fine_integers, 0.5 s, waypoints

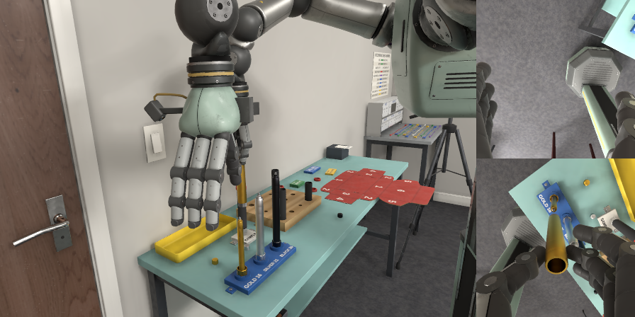R 493 75 328, 0 -1 -100, 67 -74 1, 17, tips 0 -18 146, 23 27 146, 0 17 146, -23 26 146. L 407 420 367, 0 0 -100, 0 -100 0, 126, tips 0 76 145, 23 -74 147, 0 -74 147, -23 -74 147. Base. Camera 241 795 524, 32 -91 -26, -95 -32 -4
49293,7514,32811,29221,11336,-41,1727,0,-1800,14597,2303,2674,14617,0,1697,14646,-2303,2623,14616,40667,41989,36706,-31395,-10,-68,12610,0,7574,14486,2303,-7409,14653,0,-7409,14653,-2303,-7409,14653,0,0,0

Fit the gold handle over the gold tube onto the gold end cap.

49643,8169,31135,29066,11286,91,237,0,63,13850,2303,2683,14611,0,-630,13496,-2303,2637,14613,40670,41986,36703,-31389,-7,-67,12610,0,7576,14485,2303,-7410,14652,0,-7410,14652,-2303,-7410,14652,-4,12,-3
